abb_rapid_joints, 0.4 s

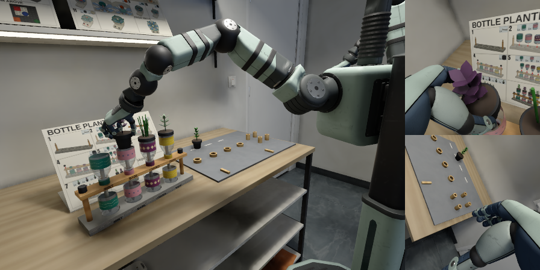R joints 169 -8 -46 121 -69 -34 -42, 389 -235 1133, 1 0 -100, 64 76 1, 81, tips 13 -10 103, 18 89 104, 3 90 105, -11 90 102. L joints 154 43 -101 80 -56 -3 38, 212 760 1055, 44 -7 -90, -14 -99 0, 53, tips 13 -9 104, 20 -74 105, 5 -74 105, -8 -36 47. Torso joints 711. Base. Camera -463 679 1218, 93 -24 -28, -27 -96 -5
T_ROB_R: MoveAbsJ [169.4,-8.4,-45.6,120.8,-68.7,-33.9,-41.7], vmax, fine, tool0;
T_ROB_R: g_MoveTo 80.6;
T_ROB_R: Set_thumb [12.5,-10.4,103.3];
T_ROB_R: Set_index [17.7,89.0,104.3];
T_ROB_R: Set_middle [3.3,89.6,105.3];
T_ROB_R: Set_ring [-10.5,89.9,102.2];
T_ROB_L: MoveAbsJ [153.9,42.8,-101.2,79.7,-56.4,-3.5,38.2], vmax, fine, tool0;
T_ROB_L: g_MoveTo 52.5;
T_ROB_L: Set_thumb [12.9,-8.6,104.4];
T_ROB_L: Set_index [20.1,-73.7,105.3];
T_ROB_L: Set_middle [5.3,-73.8,105.1];
T_ROB_L: Set_ring [-8.5,-36.0,47.1];
Set_torso [710.8];
Set_base [0.0,0.0,0.0];

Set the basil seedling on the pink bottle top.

T_ROB_L: MoveAbsJ [153.2,43.7,-100.3,80.4,-55.8,-2.3,37.3], vmax, fine, tool0;
T_ROB_L: g_MoveTo 37.7;
T_ROB_L: Set_thumb [13.2,-19.6,103.4];
T_ROB_L: Set_index [19.8,-68.5,105.4];
T_ROB_L: Set_middle [5.3,-67.0,104.4];
T_ROB_L: Set_ring [-8.5,-36.1,47.0];
Set_base [0.0,0.2,0.0];
